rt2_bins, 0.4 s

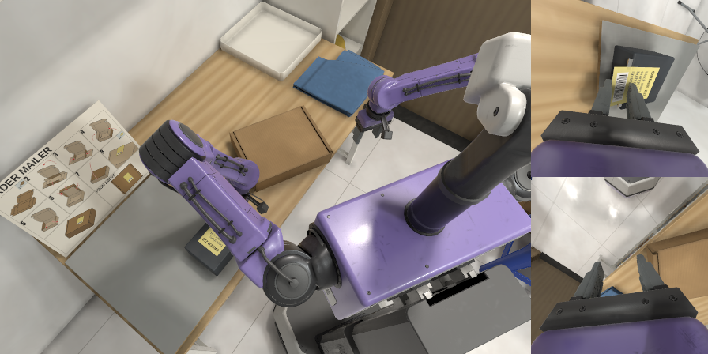R 420 -208 932, 0 0 -100, 6 100 0, 60. L 335 309 865, -24 40 -88, -44 77 47, 29. Base. Camera -41 323 1867, 43 -16 -89, -38 -92 -1

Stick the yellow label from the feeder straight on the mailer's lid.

0 128 128 128 128 128 128 93 127 129 138 128 128 128 178 128 128 128
